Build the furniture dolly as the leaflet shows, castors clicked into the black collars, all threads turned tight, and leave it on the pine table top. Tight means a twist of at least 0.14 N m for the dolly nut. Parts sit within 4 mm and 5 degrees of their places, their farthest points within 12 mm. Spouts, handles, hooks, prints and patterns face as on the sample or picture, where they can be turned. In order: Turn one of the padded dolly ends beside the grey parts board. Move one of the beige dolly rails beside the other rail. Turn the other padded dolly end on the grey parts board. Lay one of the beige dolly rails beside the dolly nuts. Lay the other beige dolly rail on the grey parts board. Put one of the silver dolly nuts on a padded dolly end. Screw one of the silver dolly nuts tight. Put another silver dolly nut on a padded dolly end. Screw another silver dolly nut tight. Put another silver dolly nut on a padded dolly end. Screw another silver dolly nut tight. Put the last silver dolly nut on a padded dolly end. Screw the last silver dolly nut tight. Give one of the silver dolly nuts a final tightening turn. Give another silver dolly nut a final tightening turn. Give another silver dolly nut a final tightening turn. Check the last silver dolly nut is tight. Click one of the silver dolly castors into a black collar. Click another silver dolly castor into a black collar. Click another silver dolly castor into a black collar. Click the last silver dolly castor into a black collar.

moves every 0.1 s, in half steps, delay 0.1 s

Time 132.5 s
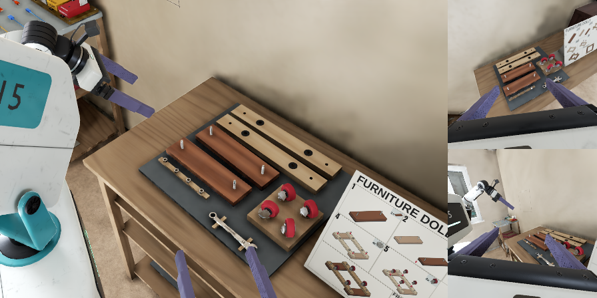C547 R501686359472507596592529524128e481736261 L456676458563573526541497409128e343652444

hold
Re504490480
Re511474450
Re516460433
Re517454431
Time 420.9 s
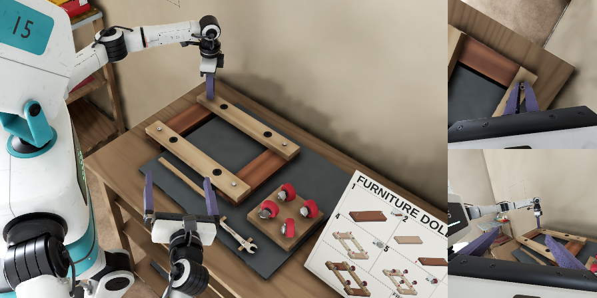C547 R477707421484507599595529513128e450732297 L493757556500600500510500599012e420693536

L500506500500508500500
L500508500500544500500
L500506500500586500500
L500506500500606500500
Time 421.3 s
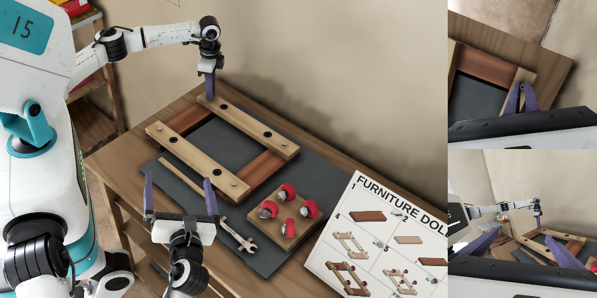C547 R477707421484507599595529513128e450732297 L493757556500600500532500595012e420693537

L500502500500608500500
L500502500500608500500
L503502497499610497497
L501498498500610500500
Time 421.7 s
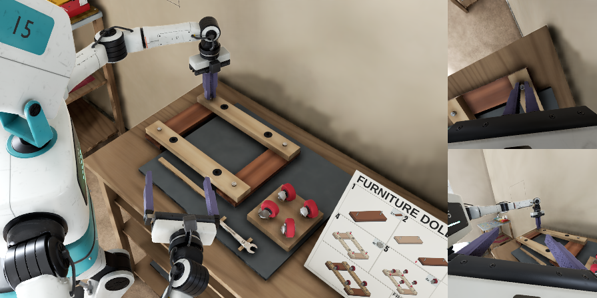C547 R477707421484507599595530513128e450732297 L492758556500600500591500541012e420693537

L501498498500608500500e497492501
L501498498498608499500
L498498499498610499500
L498498499499610502500
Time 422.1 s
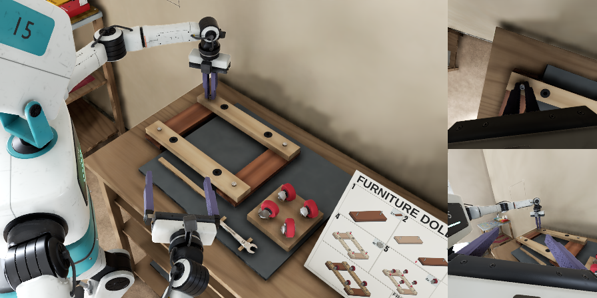C547 R477707421484507599595530513128e451732297 L493758556500600500592500461012e420692537

L498500499499608502500
L498500499499608502500
L497500501500608500500
L497500501500608500500
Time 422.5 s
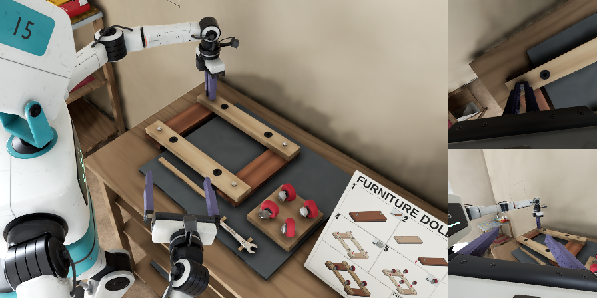C547 R477707421484507599595529513128e451732297 L493758556500600500534500406012e420692537

L497500501500608500500
L497500503501610503500
L497500503501610503500
L497500503502608501500
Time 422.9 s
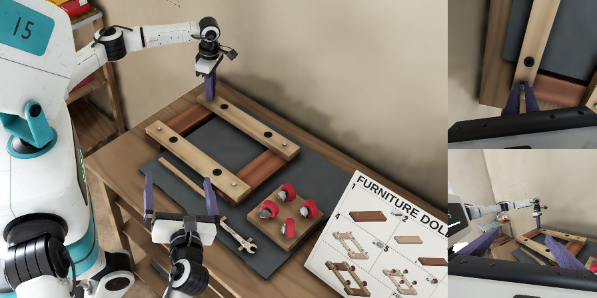C547 R477707421484507599595529513128e451732297 L493758555500600500454500411012e420692537

L498500504500608500500
L498500504500608500500
L498500504502608501500
L500500504502608501500
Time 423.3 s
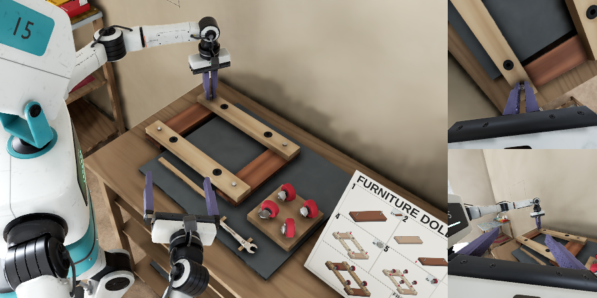C547 R477707421484507599595530513128e451732297 L492758555501600499404500472012e419693537

L500500504502608501500
L500500504502608501500
L500500504502608501500
L502500505500608500500
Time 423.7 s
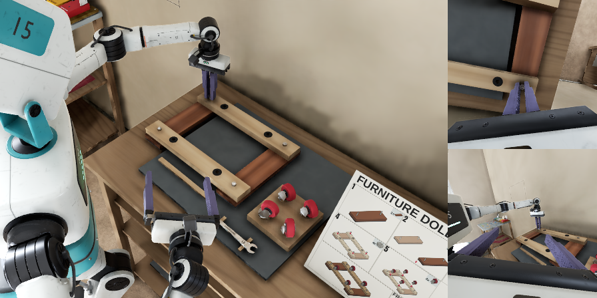C547 R477707421484507599595529513128e451732297 L492758555500600500414500551012e419693537

L503500503500602500510
L503500503503564499509
L503500503503522499500
hold
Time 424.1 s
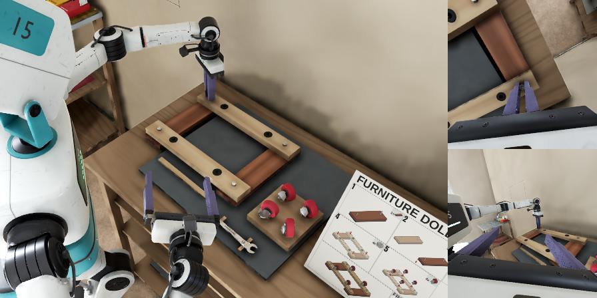C547 R477707421484507599595529513128e451732297 L492758555500600500457500590012e420693537

hold
hold
L500500500500492500500
L500500500500456500500e502494501
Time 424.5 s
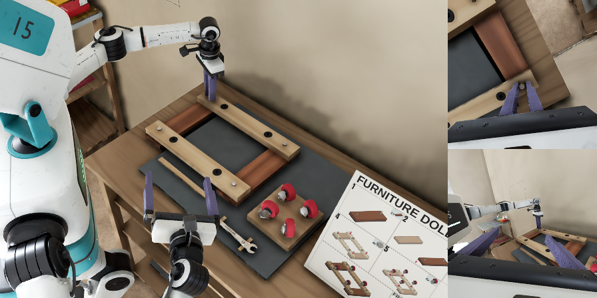C547 R477707421484507599595529513128e451732297 L492758556500600500456500590021e420692537

L500500500500416500500
L500498500500396500500
L500500500500394500500
L500500500500394500500
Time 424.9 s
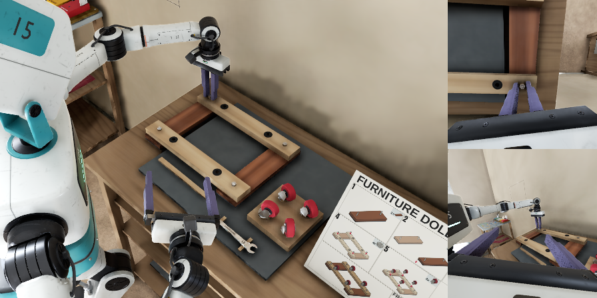C547 R477707421484507599595530513128e451732297 L492758556500600500412500548021e420692537

L500500500500392500500
L500500500500392500500
L500500500500394500500
L500500500500394500500
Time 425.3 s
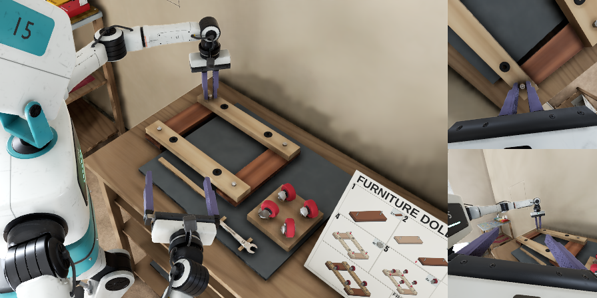C547 R477707421484507599595529513128e451732297 L492758556500600500405500470021e420692537

L500500500500394500500
L500500500500394500500
L500500500500392500500
L500500500500392500500e497492501
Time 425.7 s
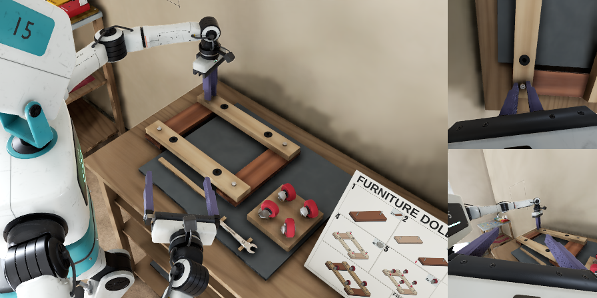C547 R477707421484507599595529513128e451732297 L492758556500600500455500410021e420693537

L500500500500394500500
L500500500500394500500
L500500500500392500500
L500500500500392500500
